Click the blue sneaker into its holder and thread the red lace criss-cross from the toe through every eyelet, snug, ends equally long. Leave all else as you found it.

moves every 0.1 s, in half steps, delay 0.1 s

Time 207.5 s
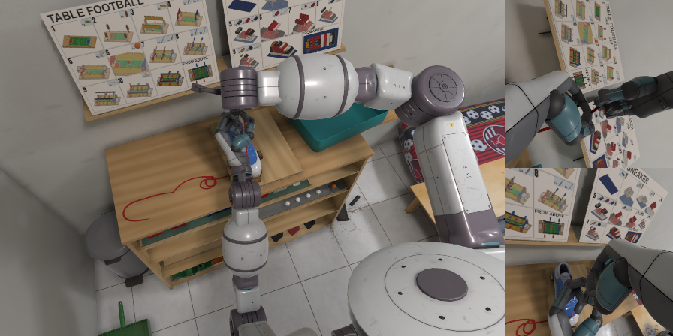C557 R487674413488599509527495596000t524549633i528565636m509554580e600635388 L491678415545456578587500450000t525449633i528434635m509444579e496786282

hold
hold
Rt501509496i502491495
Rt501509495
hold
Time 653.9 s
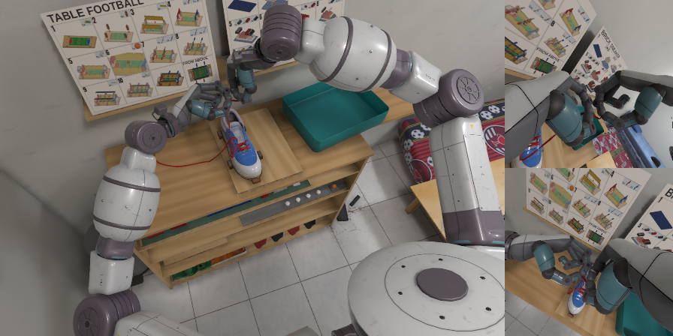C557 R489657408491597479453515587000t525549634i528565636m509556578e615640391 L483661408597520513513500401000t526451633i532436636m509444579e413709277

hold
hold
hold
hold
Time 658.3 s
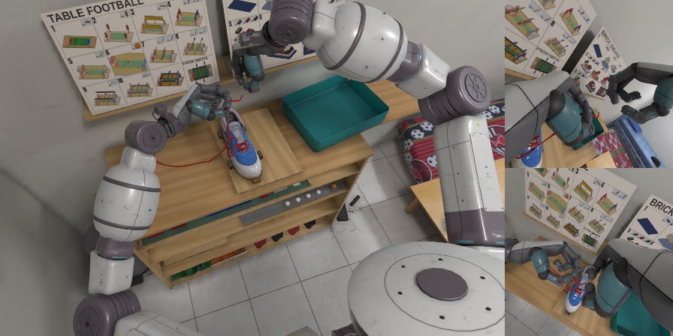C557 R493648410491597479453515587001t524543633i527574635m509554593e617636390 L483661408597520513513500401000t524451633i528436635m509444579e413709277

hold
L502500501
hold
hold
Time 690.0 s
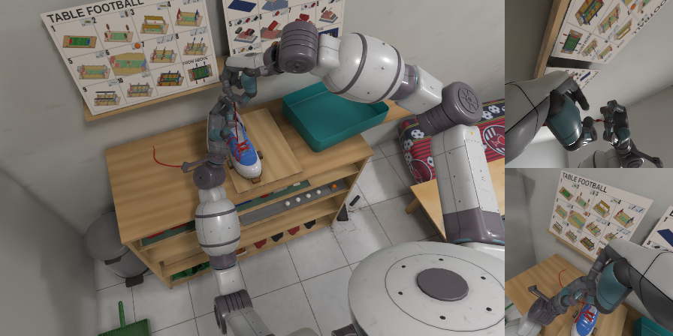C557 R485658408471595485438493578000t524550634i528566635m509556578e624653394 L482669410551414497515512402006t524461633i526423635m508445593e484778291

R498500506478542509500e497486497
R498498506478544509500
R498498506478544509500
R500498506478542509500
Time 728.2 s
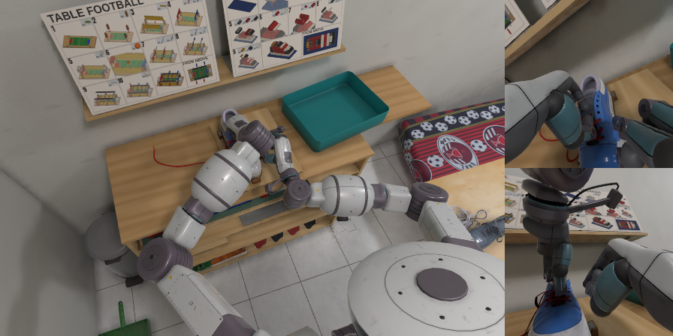C557 R506736432440541569527429565000t530555600i526560654m508554593e645744374 L485738436492598519555520419002t524458633i527426635m509446592e439720313

hold
hold
Lt500499500i500502500
Lt500496500i501505500
hold
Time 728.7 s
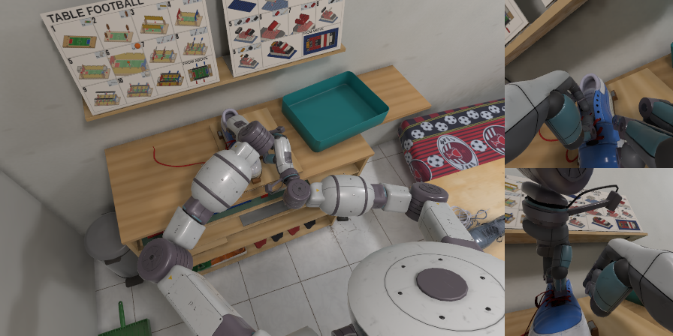C557 R506736432440541569527429565000t530555600i526560654m508554593e645744374 L485738436492598519555520419001t524458633i527426635m509446592e439721313

Lt500496500i501505500
Lt500496500i500505500
Li500505500
Lt500496500i501505499
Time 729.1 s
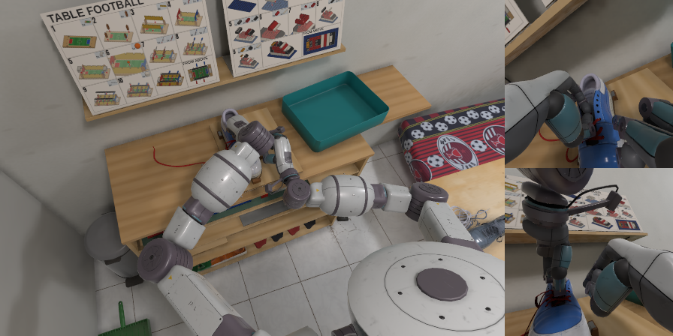C557 R506736432440541569527429565000t530555600i526560654m508554593e645744374 L485738436492598519555520419000t524453633i528432636m509446592e439721313

Lt500500499i500501499
Lt500498499i500503499m500500499
Lm500500496
hold
Lt501497498i501503498m500500496
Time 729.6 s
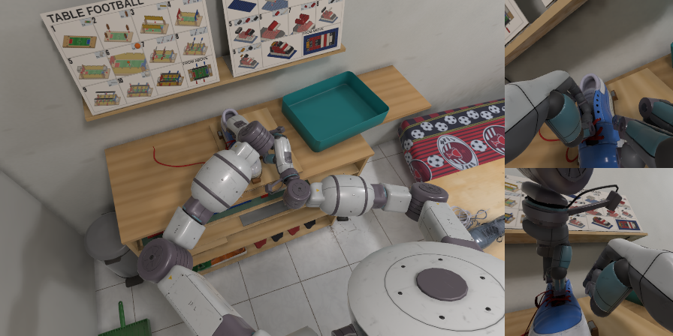C557 R506736432440541569527429565000t530555600i526560654m508554593e645744374 L485738436492598519555520419000t524452633i528435636m509446591e439721313

Lt501494498i501505497m500500496
Lm500500496
Lm500500496
Lm500500496
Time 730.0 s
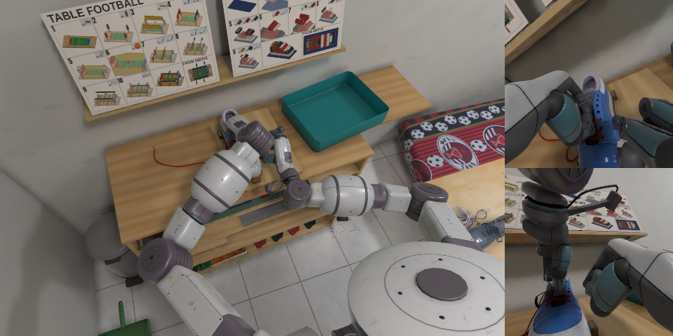C557 R506736432440541569527429565000t530555600i526560654m508554593e645744374 L485738436492598519555520419000t524451633i528436635m509446586e439721313

Lm500500496
Lt500499499i500501499m500500497
Lm500499500
R511492500496496499500 Li500500499m500500502
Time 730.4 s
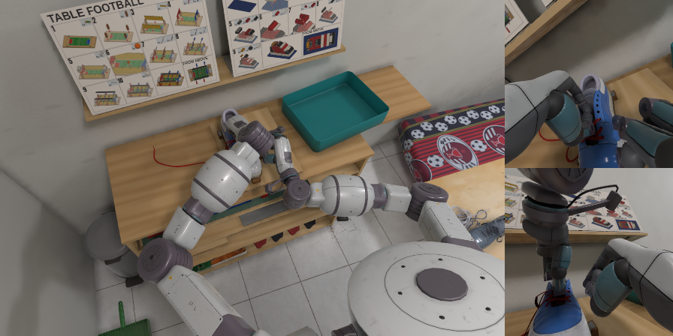C557 R506736432440541569527429565000t530555600i526560654m508554593e645744374 L485738436492598519555520419000t524451633i528435636m509445581e439721313

R526474499489488500500 Lt500499499m500500503
R540460500483482500500e571450509 L501494498m500500503
R546454497478480501500e578440509 L504488495m500500502
R546456497478478501500e579436505 L508482496
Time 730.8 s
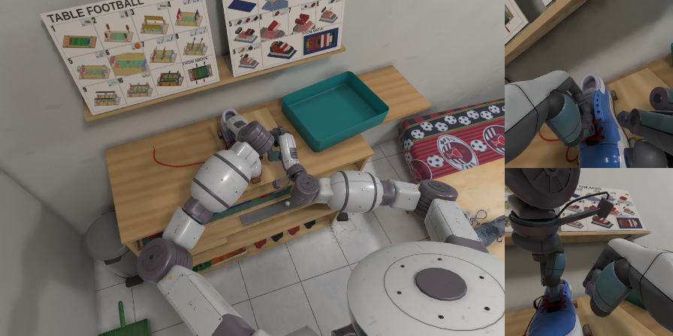C557 R510732432436546562522434572000t530555600i526560654m508554593e653739375 L485738436492598519555520419000t524451633i528434635m509445584e439721313

R544458497478478501500e576436502 L511482498m500500501
R543456498478478501500e575434499 L515478499
R543458498478478501500e572432496 L519476500
R543458498478480501500e568428493 L522470499
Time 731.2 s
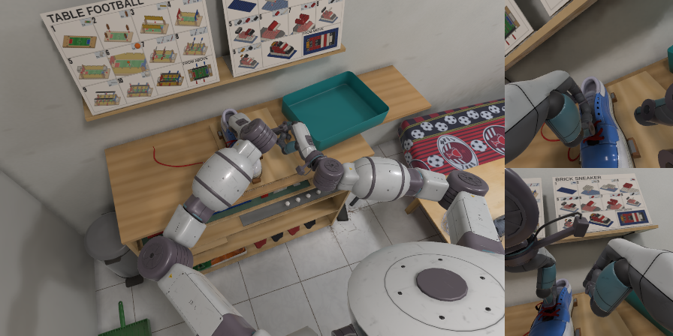C557 R519723431427553544511446584000t530555600i526560654m508554593e669726375 L487734435492598519555520419000t524451633i528434635m509445585e440719314

R543458498479480499500 L522468497i501502499
R534466500483484500500 L520464492
R519482500 L513464488
R504496501498496499500 L506470489
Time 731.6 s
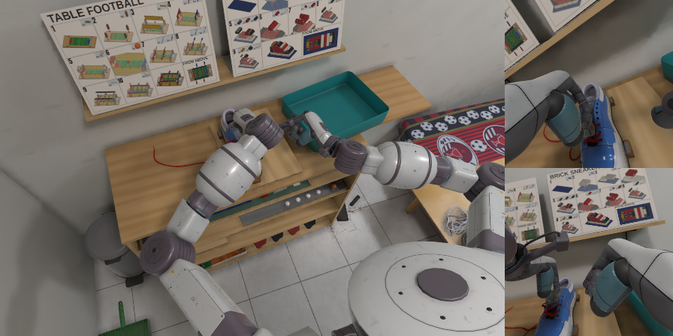C557 R527715430423558526500459591000t530555600i526560654m508554593e682712374 L492727434492598519555520419000t524451633i528435635m509445585e441717317

hold
L498498499
R500500500
hold
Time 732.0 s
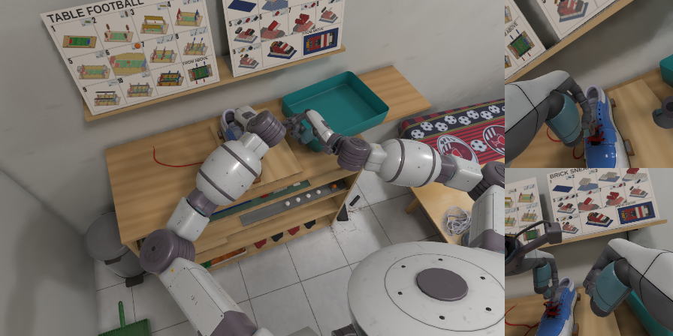C557 R528715430422558524498459591000t530555600i526560654m508554593e683711373 L492724433492598519555520419000t524451633i528435635m509445585e441715317

hold
L491514501509500503500e486506485
L482530502516502508500t501500500i499499500m500500502
L477538500520502509500t500504500i499494500m500500505
L476534502521502507500t500506500i498491500m500500507
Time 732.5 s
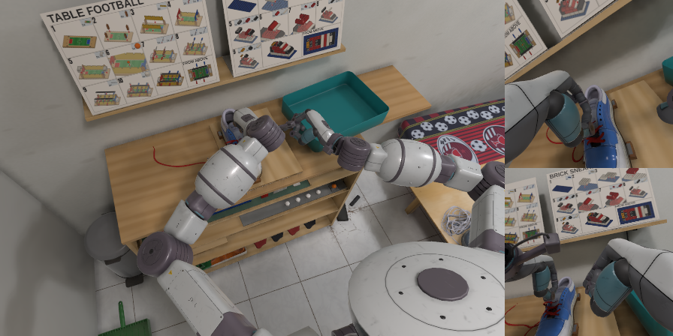C557 R528715430422558524498459591000t530555600i526560654m508554593e683711373 L491726434490596525554526420000t524452633i528434635m509445585e439717315

L482532502515502505500t500506500m500500503
L486528503509502505500m500500503
L492522504505500504500
L496516505
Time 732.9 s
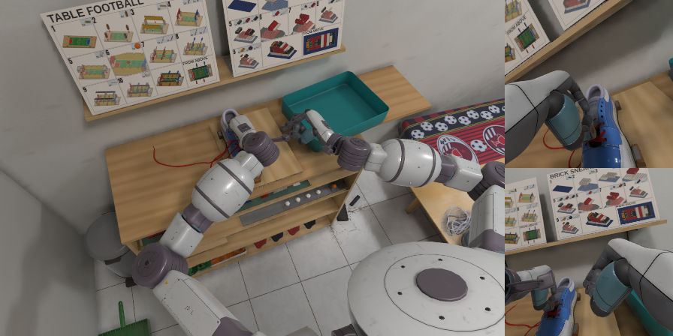C557 R528714430422558524498459591000t530555600i526560654m508554593e683711373 L486733434486593535552537423001t524458633i527426635m509445591e436722308

L498514506
L499514504
hold
hold
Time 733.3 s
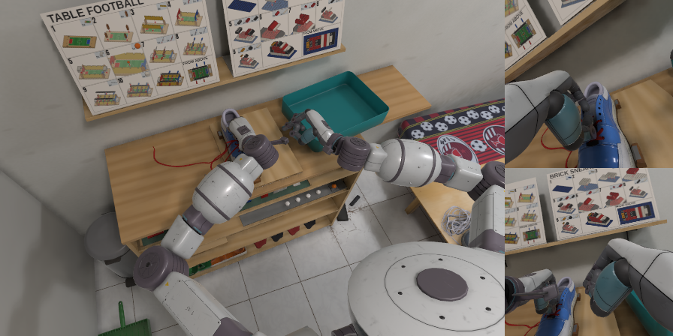C557 R528714430422558524498459591000t530555600i526560654m508554593e683711373 L486736436485592536552538424002t524458633i527425635m509446593e437724308

hold
L501506503e498496499
L501510504
L499510504
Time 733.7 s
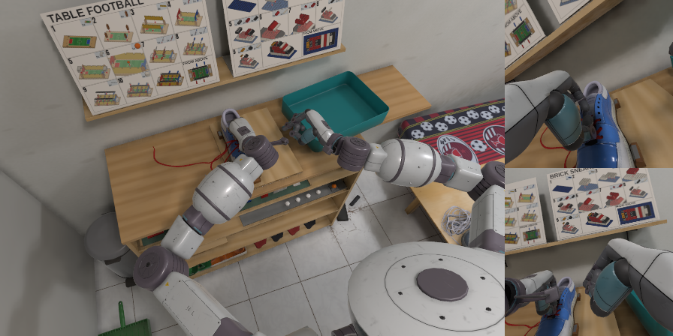C557 R528714430422558524498459591000t530555600i526560654m508554593e683711373 L486737436485592536552538424002t524458633i527425635m509446593e437724308

L499508502
Lt500499500
L499504502
Lt500500501
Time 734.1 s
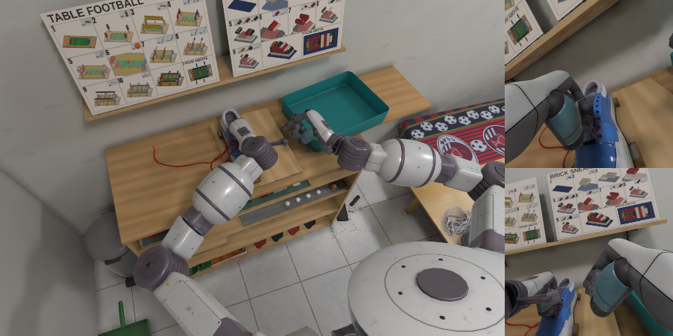C557 R528714430422558524498459591000t530555600i526560654m508554593e683711373 L486738436485592536552538424002t524458633i527425635m509446593e437724308

Lt500500501
L500502500
hold
R497504503498498499500
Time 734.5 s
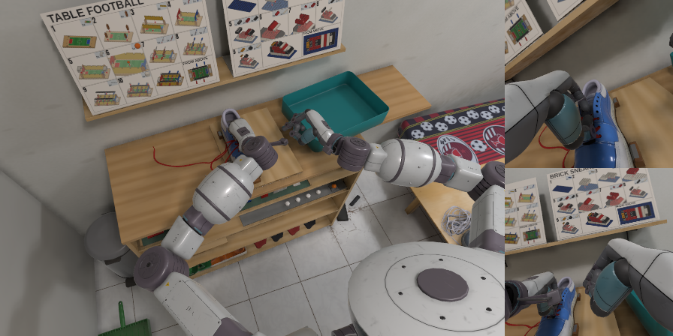C557 R528714430422558524498459591000t530555600i526560654m508554593e683711373 L486738436485592536552538424001t524457633i527425635m509446593e437724308

R484520515491488497500
R468536531483478494500
R460544541479472493500
R458544540477470494500e467454533 Lt500501501
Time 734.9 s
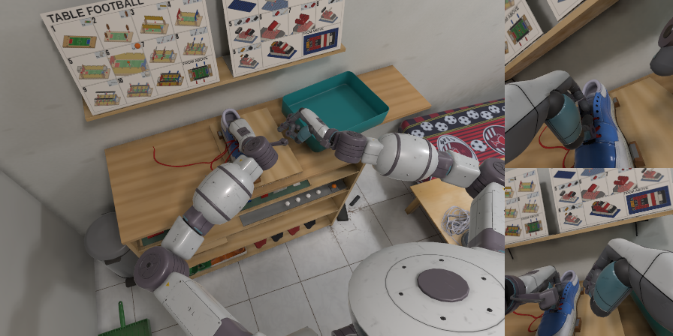C557 R523720433422562511487467594000t530555600i526560654m508554593e681709375 L486738436485592536552538424001t524457633i527425635m509446593e437724308

R459542538479470494500e464442536
R463540538479472493500
R466536535481476493500 Lt500502500
R470530532483480494500
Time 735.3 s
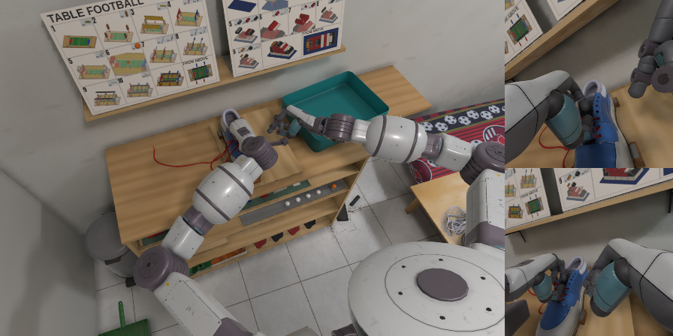C557 R515729439425565485467483593000t530555600i526560654m508554593e673699382 L486738436485592536552538424001t524457634i527425635m509446593e437724308

R473530528485482495500e450468527
R472530530486480493500e446510521
R468534531485478495500e436550518
R469532527485480495500e436562513
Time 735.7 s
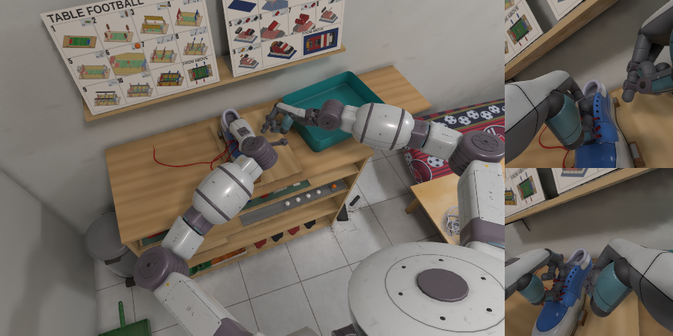C557 R509735445432565467453495588000t530555600i526560654m508554593e663693388 L486738436485592536552538424002t524458633i527425635m509446593e437724308

R482520515492488497500
R494504504498496499500
hold
Lt501500501
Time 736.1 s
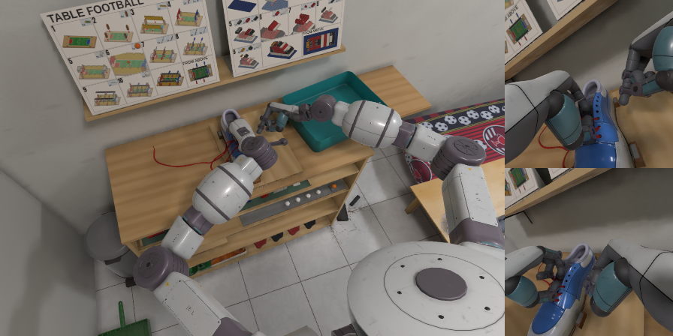C557 R506739447436564459446500584000t530555600i526560654m508554593e654701390 L486738436485592536552538424002t524458633i527425635m509446593e437724308

hold
hold
hold
L500500500
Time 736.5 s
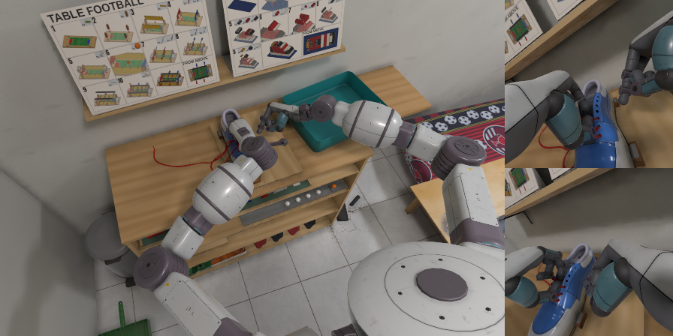C557 R506739447435564459446500584000t530555600i526560654m508554593e654701390 L486738436485592536552538424002t524458634i527425635m509446593e437724308

L500498500
hold
hold
hold
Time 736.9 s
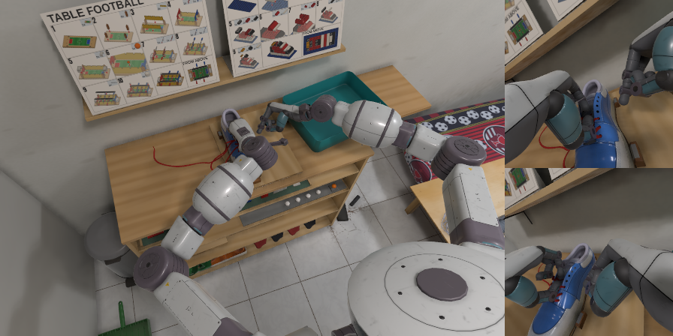C557 R506739447435565459447500584000t530555600i526560654m508554593e654701390 L486738436485592536552538424002t524458634i527425635m509446593e437724308

L499498502491498495500t500499499
L499496504480498491500
L499496504474498489500
L497498503476498489500e510476525
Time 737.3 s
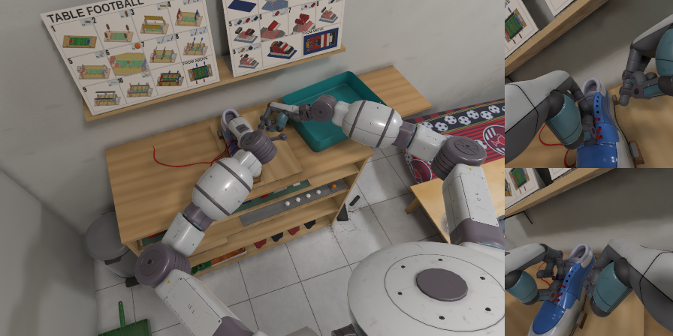C557 R506739447435565459447500584000t530555600i526560654m508554593e654701390 L486738436489596527554529421001t524457633i527425635m509446593e438723310

L497500503484498492500
L499502502
L500504500
L497502501
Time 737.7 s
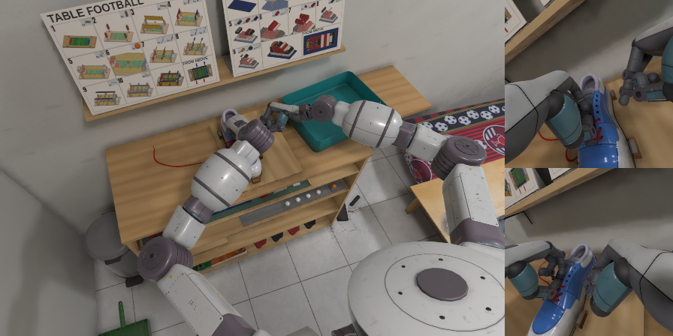C557 R506739447435565459447500584000t530555600i526560654m508554593e654701390 L486738436493598518556519419001t524457633i527425635m509446593e439720313

hold
L500502500
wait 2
L500502500
L502502501t500499500i500502500
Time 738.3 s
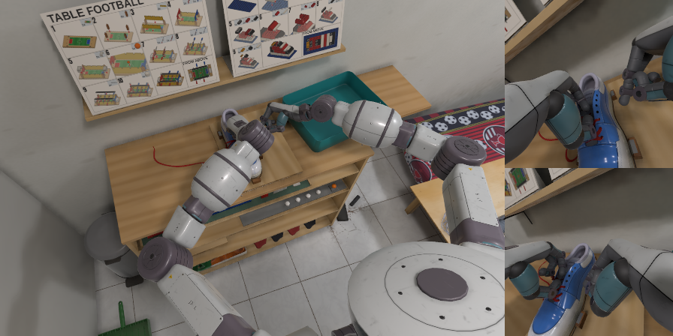C557 R506739447435565459447500584000t530555600i526560654m508554593e654701390 L485739436493598518556519419001t524457633i527425635m509446593e439720313

Lt500496500i501505500
hold
L500502500t500496500i501505500
Lt500497500i500505500
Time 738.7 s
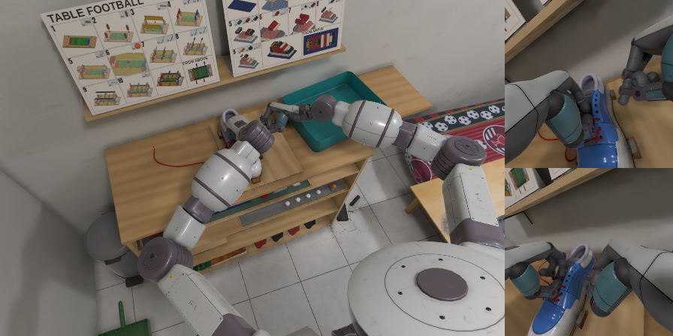C557 R506739447435565459447500584000t530555600i526560654m508554593e654701390 L486739436493598518556519419000t524454633i527429635m509446593e440720313

Lt500497500i500505500
Lt500497500i500505499
Lt500496500i501505499
Lt500496500
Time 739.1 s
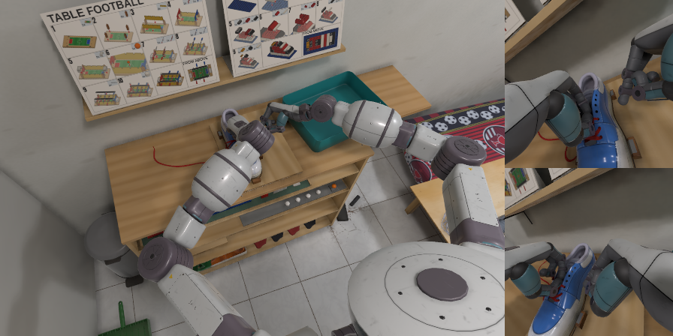C557 R506739447435565459447500584000t530555600i526560654m508554593e654701390 L486739436493598518556519419000t524451633i528435636m509446593e440720313

Lt500495500
Lt500495499
Lt500494499
Lt501496497
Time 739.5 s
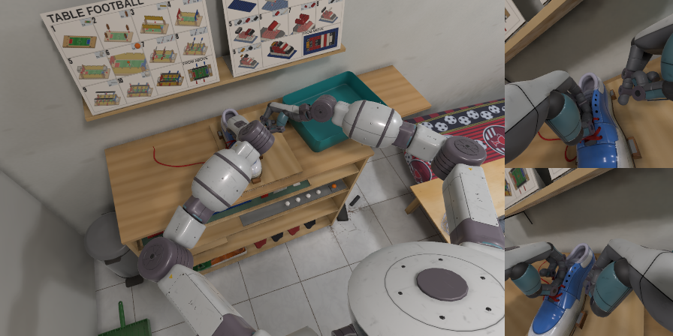C557 R506739447435565459447500584000t530555600i526560654m508554593e654701390 L486739436493598518556519419000t523450635i528435637m509446593e440720313

Lt501493496i501507496m500500497
L500496500t502490494i502510493m500501496
L501490498i502511493
L501488496m500500496
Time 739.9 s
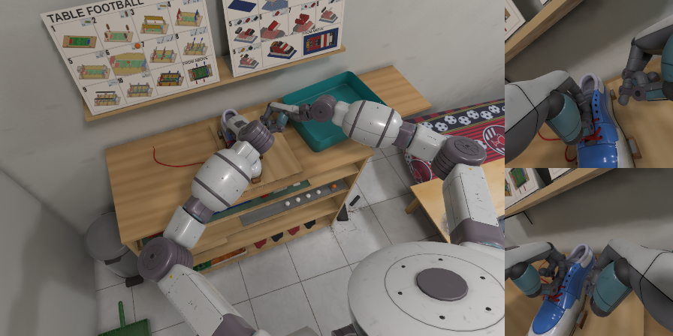C557 R506739447435565459447500584000t530555600i526560654m508554593e654701390 L486739436493598518556519419000t523449634i528435636m509446590e440720313

L501488496m500500496
L501490496m500500496
L503490499m500500496
L503494499t502495497i501504497m500500496
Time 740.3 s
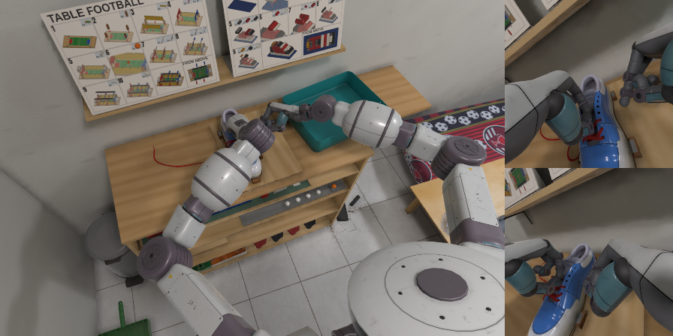C557 R506739447435564459447500584000t530555600i526560654m508554593e654701390 L486736435493598518556519419000t523449634i528435636m509446585e439719313

Lm500499497
Lt502494497i501505497m500499500
Lm500499497
Lt501498499i500502499
Li501501499m499500500
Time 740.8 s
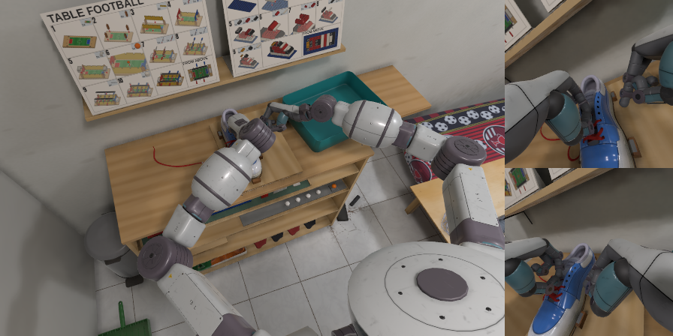C557 R506739447435565459447500584000t530555600i526560654m508554593e654701390 L486736435493598518556519419000t523449633i528435635m509445582e439719314

Lt501499498m500501504
Lm500501505
L496494499501502490500i500501499
L488486492504510472500t500503500i499496500m500500505
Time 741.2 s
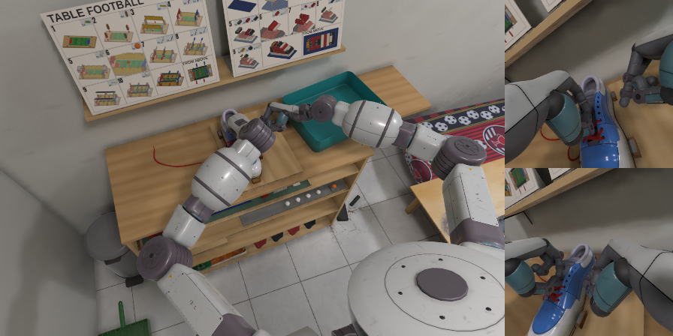C557 R506739447435565459447500584000t530555600i526560654m508554593e654701390 L486736435493598518556519419000t524450633i529434635m509446583e439719314

L479482486509514457500t500508500i498491500m500500507e461520443
L476488485511514453500t500510500i499490500m500500507
L477496487511514453500m500500505
L478504490510514455500t500503500
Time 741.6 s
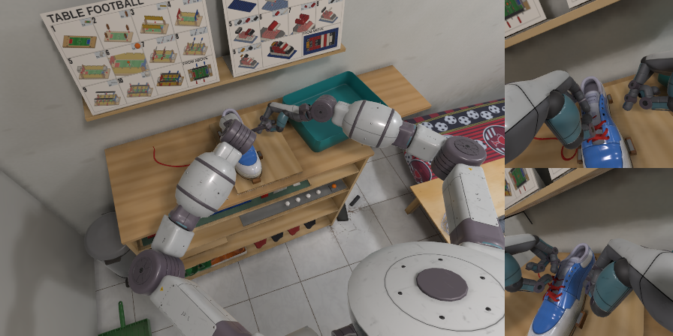C557 R506739447435565459447500584000t530555600i526560654m508554593e654701390 L484733434519596522553509416000t524457633i527426635m509446591e433723304

L477508492509514457500i499500500
L477508492509514458500
L475510493509512458500
L477510494509512457500
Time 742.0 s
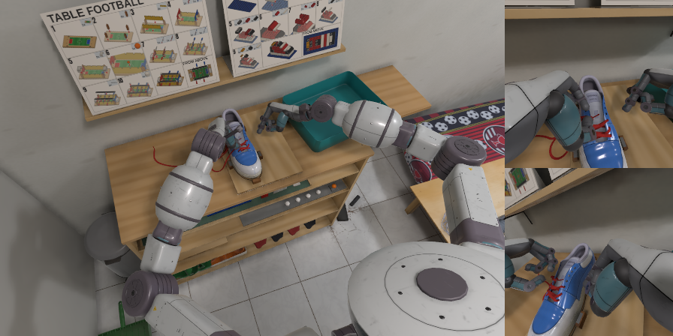C557 R506739447435565459447500585000t530555600i526560654m508554593e654701390 L481733432549584524545499411004t524460633i526424635m509446593e430730293

L477512494509512457500
L479510493509512458500t500499500
L483508494506510466500
L491504497505506480500e502512488
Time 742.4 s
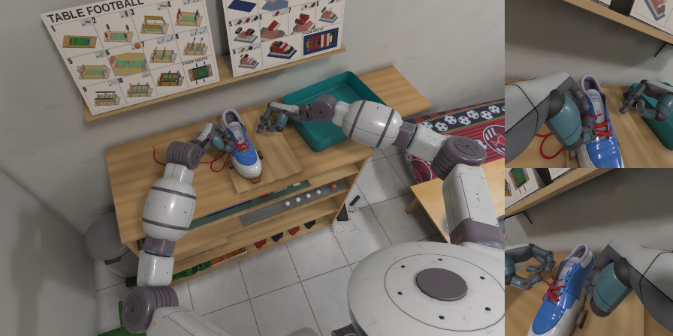C557 R506739447435565459447500585000t530555600i526560654m508554593e654701390 L477734430573564523536493407004t524460633i526424635m509446593e430738286

L498502499e499502496
hold
hold
Rt500500502i500502501
